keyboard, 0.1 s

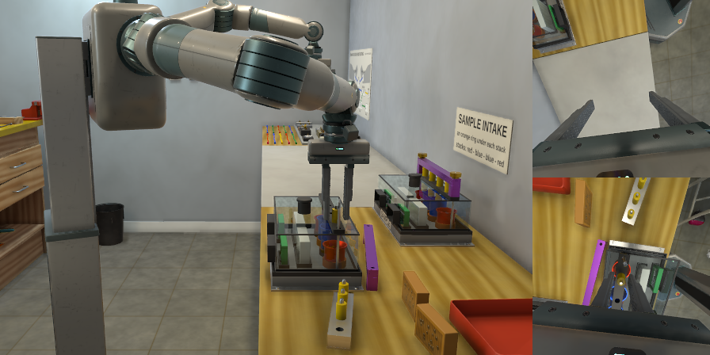R 158 333 1099, 1 100 0, -100 1 0, 32. L 168 156 1890, 0 100 0, -100 0 6, 128. Base. Camera 483, 0 22 98, 100 0 0

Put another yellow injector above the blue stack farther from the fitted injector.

R> r10 s1 z6
